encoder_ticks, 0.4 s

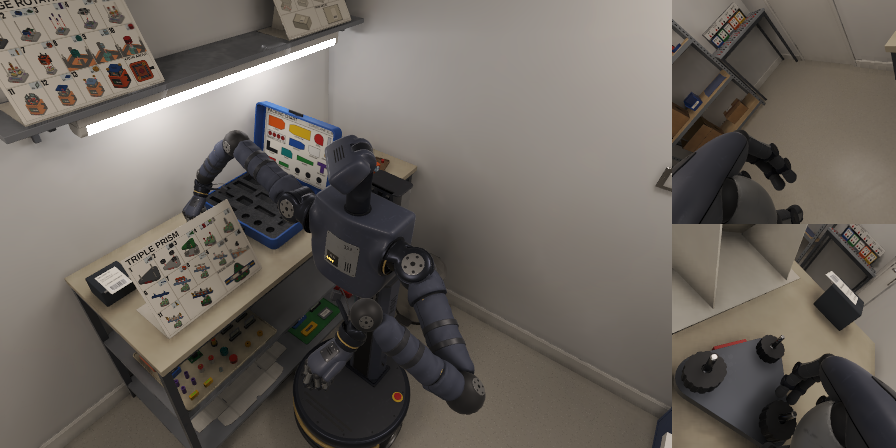R joints 12 111 -97 70 36 58 50, 161 -720 34, 1 0 -100, 97 24 1, 47, tips 15 16 125, 24 77 125, 6 78 125, -10 40 64, -22 40 56. L joints 58 54 -31 133 69 -100 41, 437 202 247, 0 0 -100, -94 34 0, 21, tips 15 -29 125, 24 -65 125, 7 -65 125, -10 -41 66, -21 -39 60. Torso joints 702. Base. Camera 853 568 1192, -60 -48 -64, -64 77 2
2188,3309,950,2839,2455,2703,2622,47,15,16,125,24,77,125,6,78,125,-10,40,64,-22,40,56,2707,2658,1694,3567,2838,910,2515,21,15,-29,125,24,-65,125,7,-65,125,-10,-41,66,-21,-39,60,702,0,0,2048

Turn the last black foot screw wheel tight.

2148,3175,1122,2558,2085,3022,2441,47,15,16,125,24,78,125,6,78,125,-10,40,66,-22,40,59,2707,2658,1695,3567,2838,910,2514,22,15,-28,125,24,-66,126,7,-65,125,-10,-41,66,-22,-39,59,702,0,0,2048
